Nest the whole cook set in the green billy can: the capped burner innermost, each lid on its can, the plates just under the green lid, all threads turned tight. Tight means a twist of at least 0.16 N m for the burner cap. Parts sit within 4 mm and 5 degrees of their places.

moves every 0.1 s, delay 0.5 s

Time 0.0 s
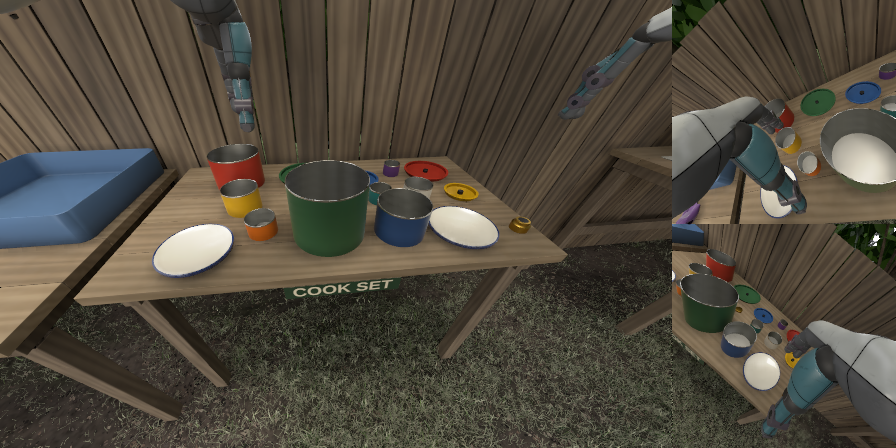C539 R603520334499600500468500595119t521486652i530630654m506630655e673542249 L460524356501600500533500405119t522514652i530370654m506370654e374499271 E481539

hold
B503503495
B511509482
B522517465
B531523451
B536527445
B535526446
B529522454
B520515468
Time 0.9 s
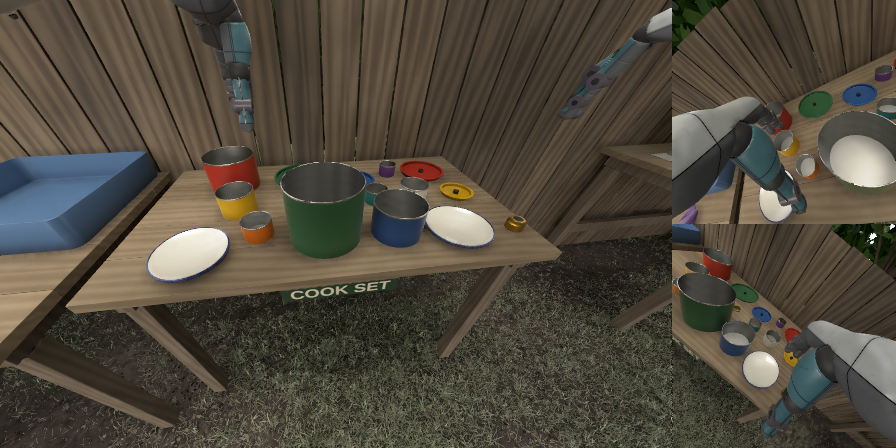C539 R603520334499600500468499595119t521486652i530630654m506630655e672542250 L460523357501600501533500405119t522514652i530370654m506370654e373499272 E481539

B509507486
hold
hold
hold
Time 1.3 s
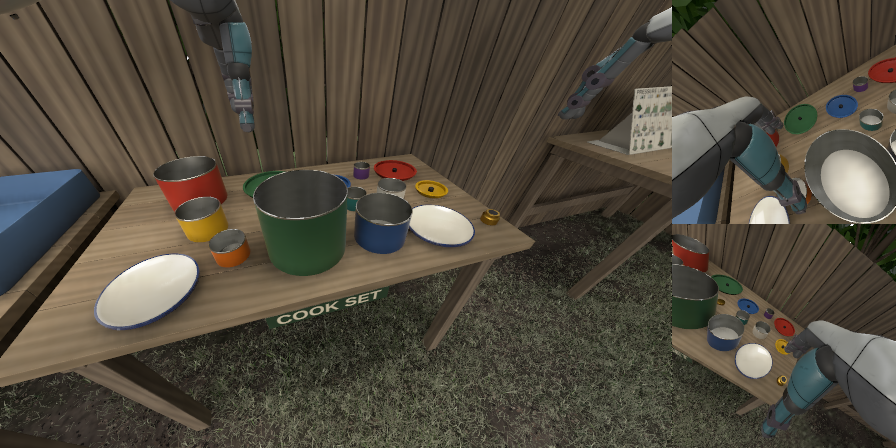C539 R603520334500600500468500595119t521486652i530630654m506630655e674541249 L460524356501600500533499405119t522514652i530370654m506370654e375499270 E481539

hold
hold
hold
hold
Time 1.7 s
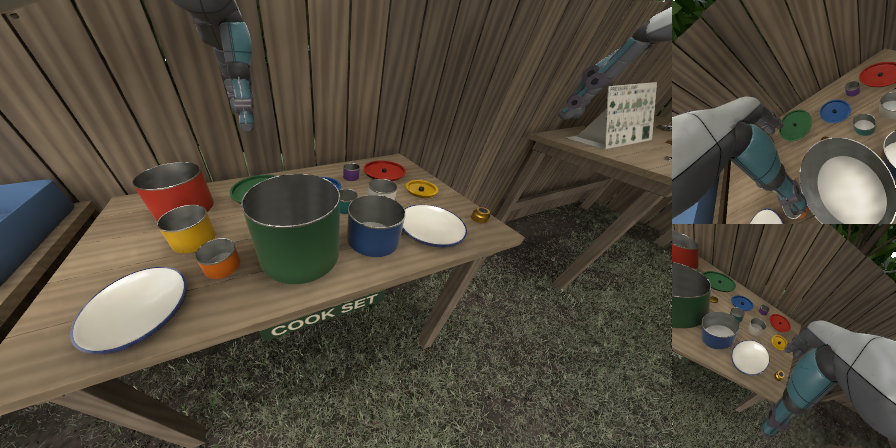C539 R603520334499600500468500595119t521486652i530630654m506630655e673542249 L460524356501600500533500405119t522514652i530370654m506370654e374499271 E481539

hold
E506500
E526500
E550500
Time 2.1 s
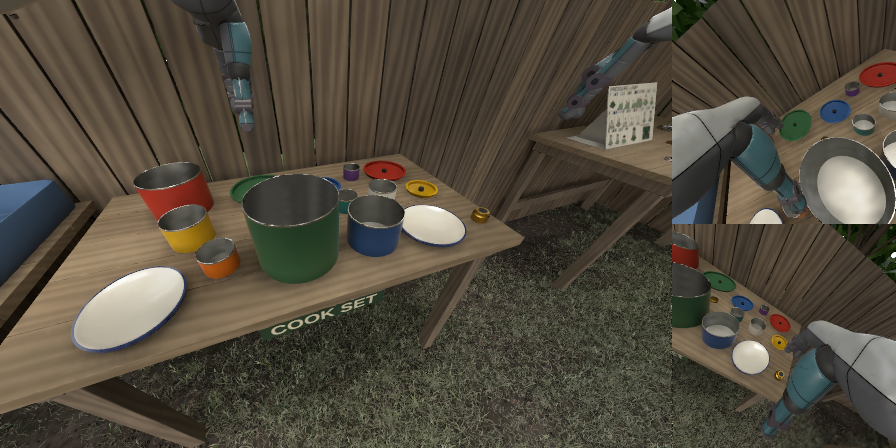C539 R603520334500600500468500595119t521486652i530630654m506630655e673542249 L460524356501600500533500405119t522514652i530370654m506370654e374499271 E481539

E562500
E552500
hold
hold
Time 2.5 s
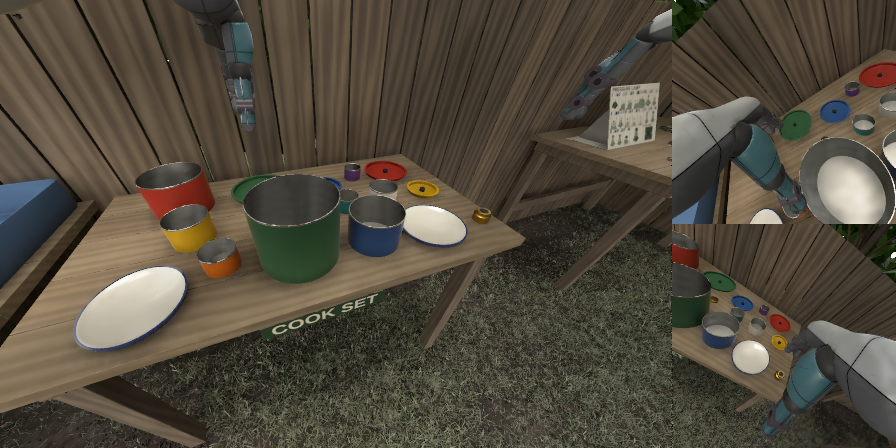C539 R606520331500600500471500596119t521486652i530630654m506630655e673542244 L464524358501600500530500405119t522514652i530370654m506370654e375499274 E483539

hold
hold
hold
hold
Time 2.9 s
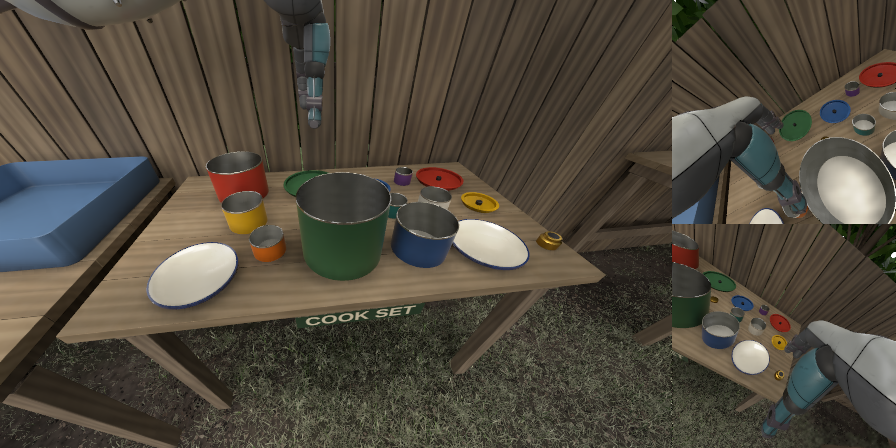C539 R627520305500600500493500600119t521486652i530630654m506630655e673542205 L494524362501600500508500400119t522514652i530370654m506370654e388499301 E495539

Lt503499500i500501500m500501500
Lt499495501i500497499m500515501
Lt499493501i500498499m499515501
Lt498491501i500501500m498513502
Lt500493500i500501500m498508503
Lt500496500i500503501m499508503
Li500504501m500509502
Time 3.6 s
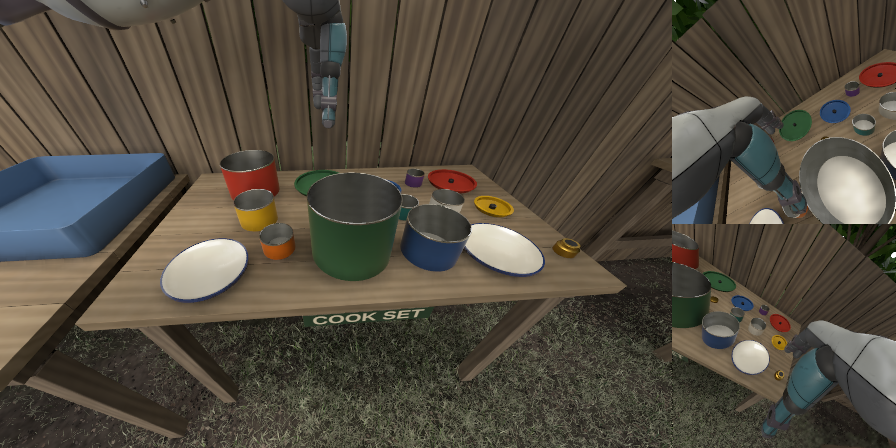C539 R628520303500600500494500600119t521486652i530630654m506630655e672542202 L496524362501600500506500400119t523513652i530371654m506371654e390499302 E496539

Lm500511501
Lm500511500
Li500502500m500511500
Li500502500m501511500
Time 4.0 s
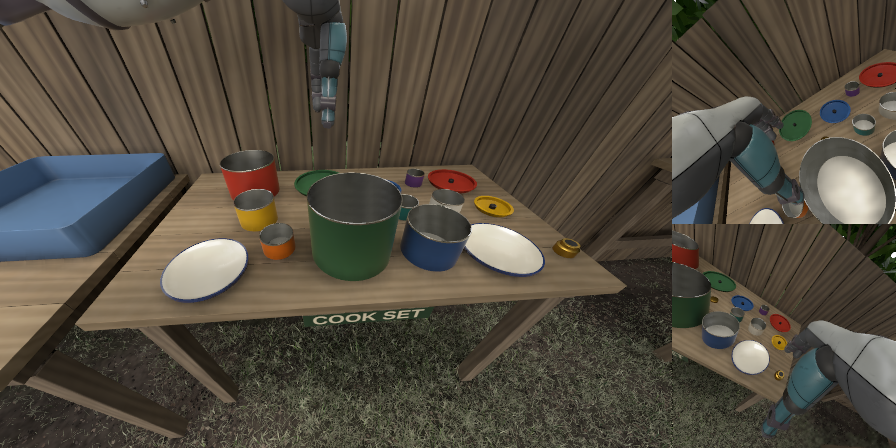C539 R628520303500600500494500600119t521486652i530630654m506630655e672542202 L496524362501600500506500400103t521503653i530371653m504388658e390499302 E496539

Li500503500m501511499
Li500504500m501511499
L499501501i500504500m500511498
L494504506500501500500i500503500m500511498
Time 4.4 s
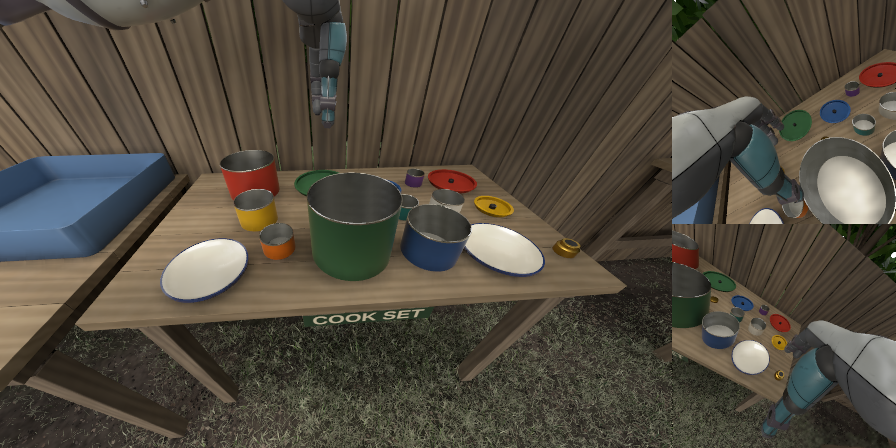C539 R628520303500600500494500600119t521486652i530630654m506630655e672542202 L496524362501600500506500400094t521502653i530375654m504401659e390499302 E496539

L486508513500503500500i500502500m501511498
L477513522500505500500m501510498
L470517528500506500500m501508498
L466520532500506500500e478520492
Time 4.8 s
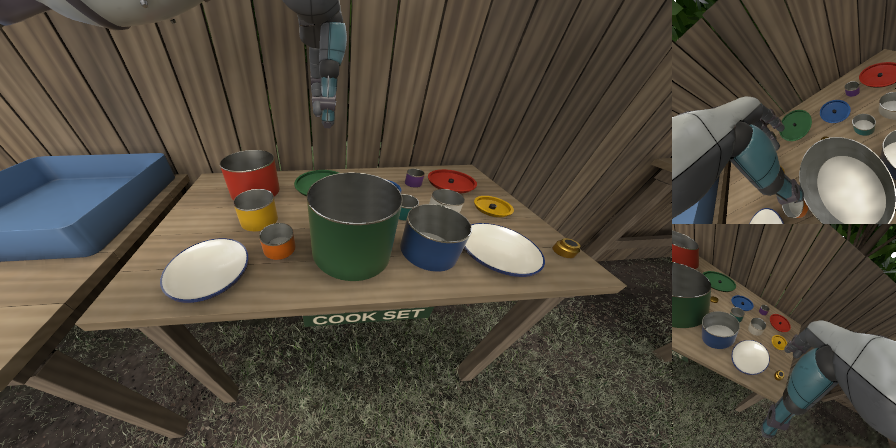C539 R628520303500600500494500600119t521486652i530630654m506630655e672542202 L496524362501600500506500400085t521502653i530380654m505415658e390499302 E496539

L465521534500507500500e480519492
L465520534500507500500e482520493
L464520534501507500500e483520493
L464520535501507499500e485518493
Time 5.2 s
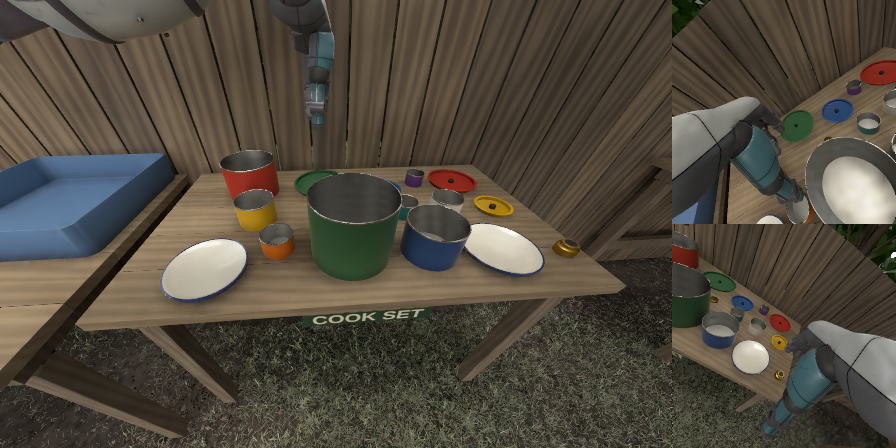C539 R628520303499600500494500600119t521486652i530630654m506630655e672542202 L489528369500600500501500400077t521502653i530382654m506428655e383506301 E496539

L464521535501507499500
L464522534500507500500
L464520534501507500500
L465521534501507500500
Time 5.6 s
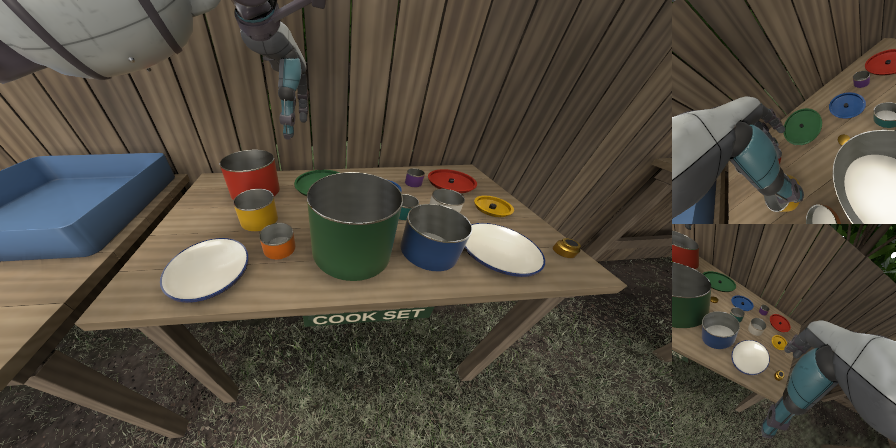C539 R628520303499600500494500600119t521486652i530630654m506630655e672541202 L474536384500600499491499400075t521502653i530382654m506431654e376514298 E496539

L465520534501507500500e498513500
L464520534501507500500
L464521534501507500500
L465523534500507501500
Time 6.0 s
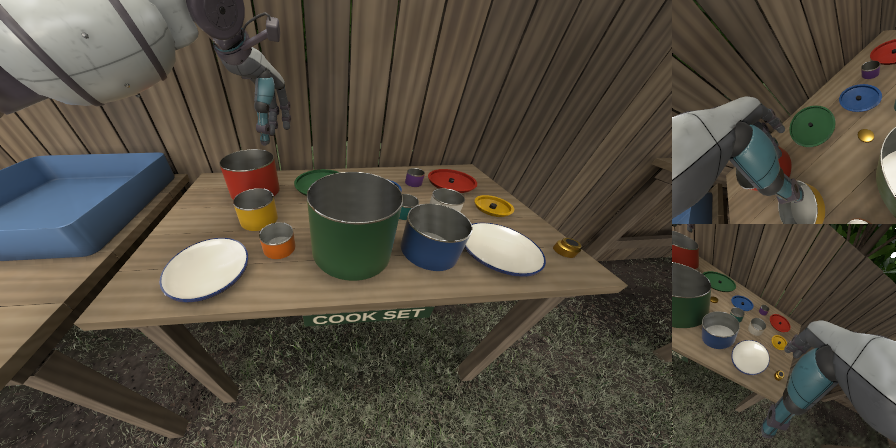C539 R628520302500600500494500600119t521486652i530630654m506630655e672541202 L458545399500600499480499402075t521502653i530382654m506431654e372521296 E496539

L466520535501507501500
L468518532501506500500
L471516527501506500500e513507511
L479511519e510503508
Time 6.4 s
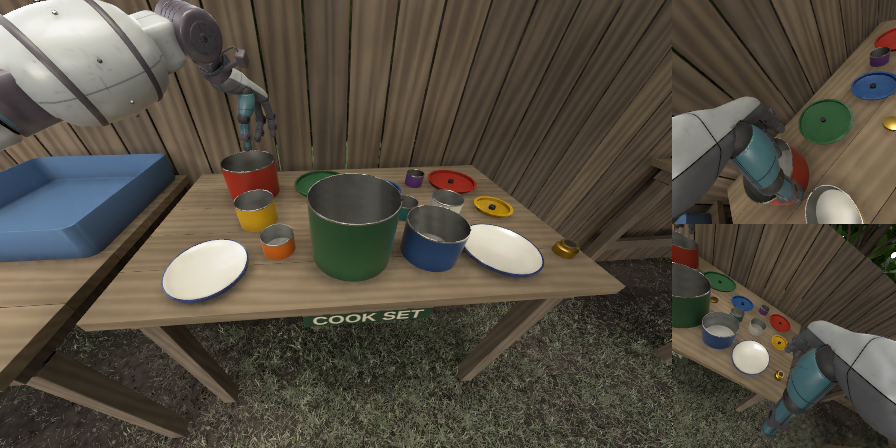C539 R628521303500600500494500600119t521486652i530630654m506630655e672542202 L443555414500600500469500405075t521502653i530382654m506431654e372529298 E496539

L488507512501502501500e507501505
L494502506
L497502503500501500500
L499501501
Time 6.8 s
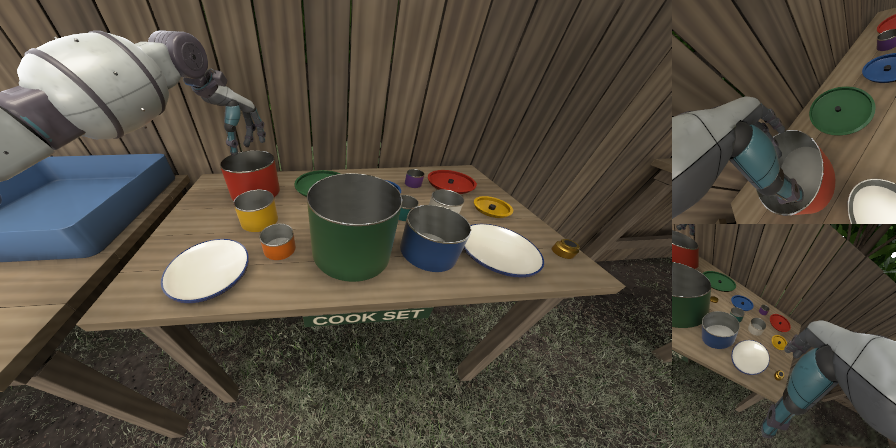C539 R628521303500600500494500600119t521486652i530630654m506630655e672542202 L428564429500600499459500409075t521502653i530382654m506431654e378533303 E496539

hold
hold
hold
L502507499
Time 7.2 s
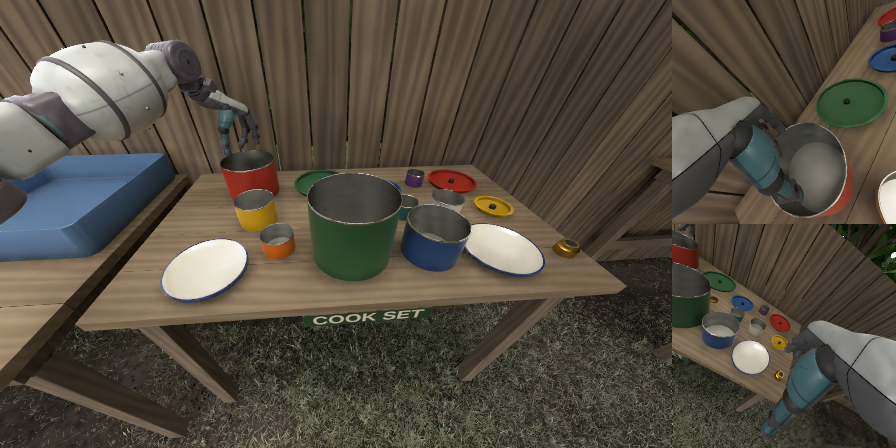C539 R628521303500600500494500600119t521486652i530630654m506630655e672542202 L423566434500600500456500410075t521502653i530382654m506431654e381533304 E496539

L503516499501500501500
L503527499
L501532499
L500532500
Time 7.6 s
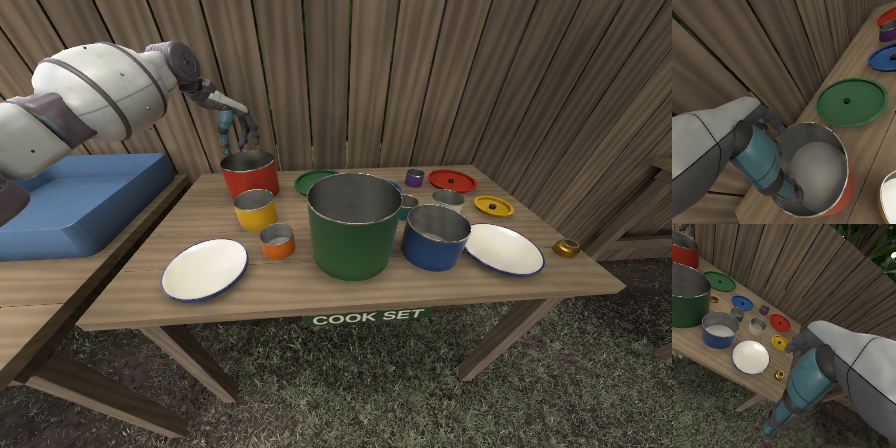C539 R628521303500600500494500600119t521486652i530630654m506630655e672542202 L423566434500600500456500410075t521502653i530382654m506431654e381533305 E496539

L500525500e497510498
L500517500
L500509500
L500504500
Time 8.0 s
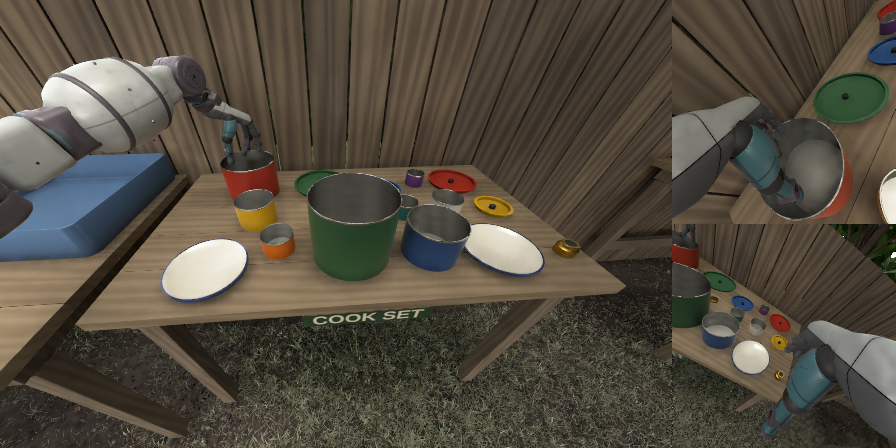C539 R628521303499600500494500600119t521486652i530630654m506630655e672542202 L424577433499600500456500410075t521502653i530382654m506431654e379539304 E496539

hold
hold
hold
Lt502507500i500495500
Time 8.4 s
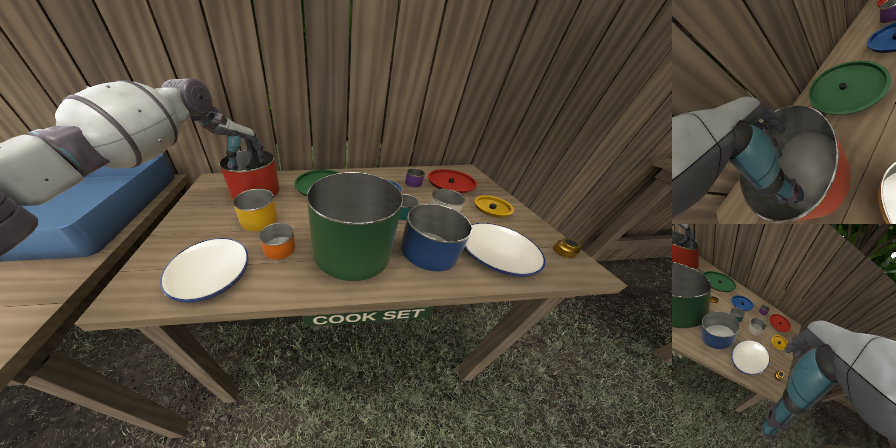C539 R628520303500600500494500600119t521486652i530630654m506630655e672542202 L424584433499600501456500410075t521502653i530382654m506431654e378542303 E496539

Lt503513498i502485497
Lt502515497i502485496
Lt500516495i502486495
Lt499514494i502486494
Lt499514494i502486494
Lt499517492
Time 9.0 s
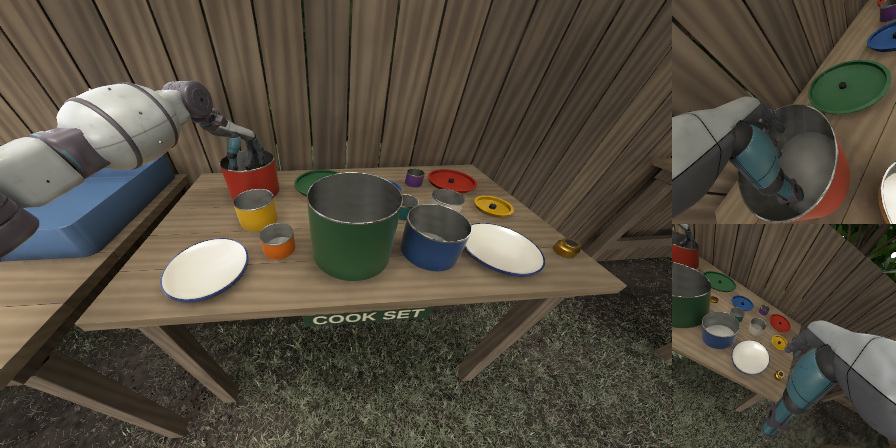C539 R628520303500600500494500600119t521486652i530630654m506630655e672542202 L424585433499600501456500410081t522506653i530379654m506431654e378542303 E496539

Lt500517492
Lt501517492
Lt500519491
Lt501519490
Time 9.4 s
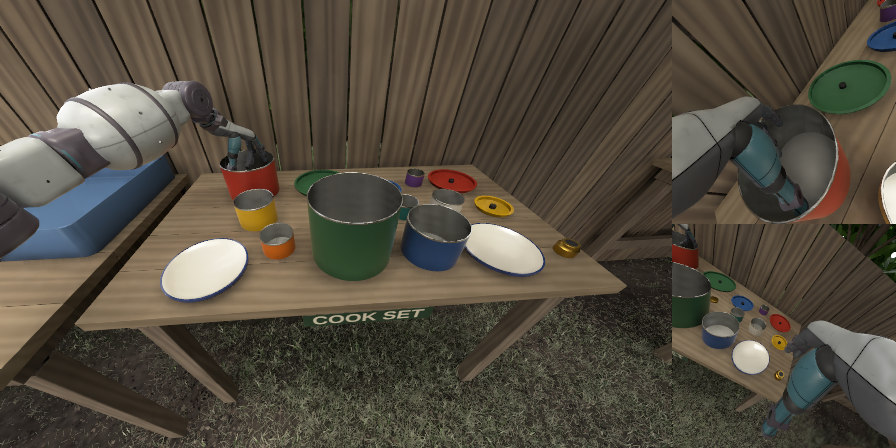C539 R628520303500600500494500600119t521486652i530630654m506630655e672542202 L424585433499600501456500410100t523518650i532366651m506431654e378542303 E496539

Li501486494
L501498500
L501490499
L502479499
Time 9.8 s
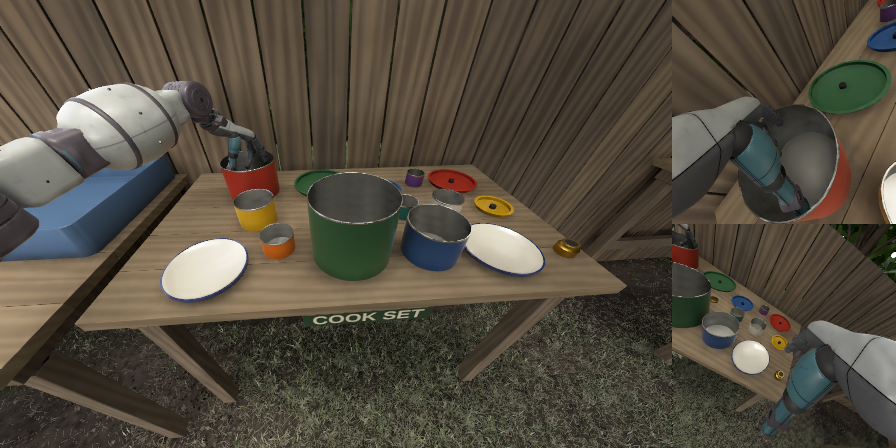C539 R628520303500600500494500600119t521486652i530630654m506630655e672542202 L424585433499600501456501410100t525519650i533367651m506431654e378542303 E496539

L504464497
L508453493e500477499
L514450487e497474497
L521453481
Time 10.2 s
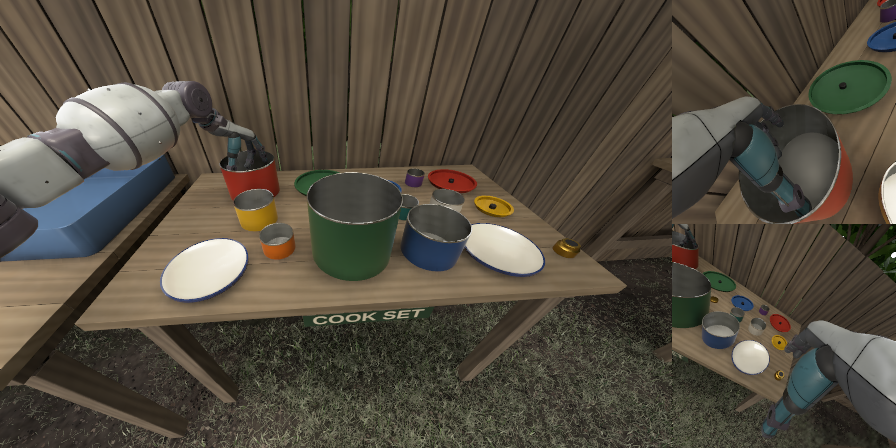C539 R628520303500600500494500600119t521486652i530630654m506630655e672541202 L424584433499600501456500410101t527521649i532368652m506431654e378542303 E496539

L528463475
L534470470
L536475468
L537476467499500499500e495486495
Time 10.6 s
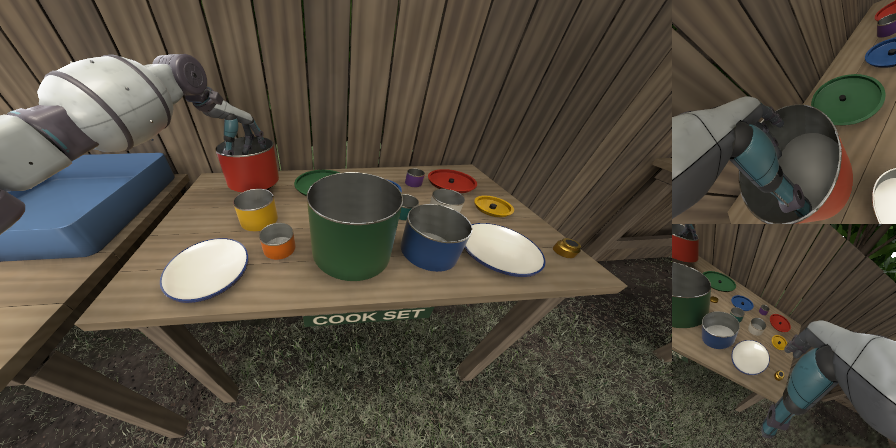C539 R628520303500600500494500600119t521486652i530630654m506630655e672541202 L428566430499600501456501410101t527521649i532368652m506431654e378533302 E496539

L537476467e497485496
L537476467e499486497
L537475467e501485498
L537476467
